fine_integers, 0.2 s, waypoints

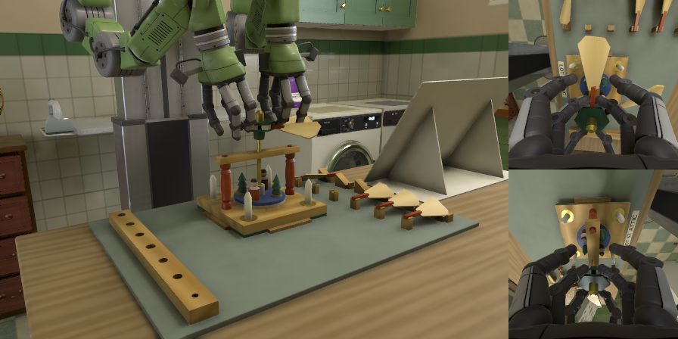R 442 -54 190, 0 26 -97, -100 0 0, 47, tips 18 -31 146, 18 32 147, -18 14 147, -18 -15 147. L 443 57 197, -7 8 -99, 100 1 -7, 46, tips 18 31 147, 18 -31 147, -18 -12 146, -18 12 145. Base. Camera 1112 -437 309, -82 52 -25, 54 84 -1
44223,-5430,19038,-20811,20812,2717,4674,1808,-3116,14645,1842,3158,14656,-1842,1408,14671,-1842,-1527,14689,44342,5685,19671,-21415,-21506,-120,4571,1842,3082,14683,1842,-3089,14678,-1842,-1215,14567,-1842,1163,14516,0,0,0

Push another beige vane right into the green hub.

44276,-5529,18975,-20811,20815,2714,4687,1811,-3186,14632,1842,3125,14651,-1842,1469,14705,-1842,-1341,14688,44287,5926,20110,-21412,-21504,-119,4844,1842,3182,14683,1842,-3211,14678,-1842,-1615,14567,-1842,1563,14516,2,4,1
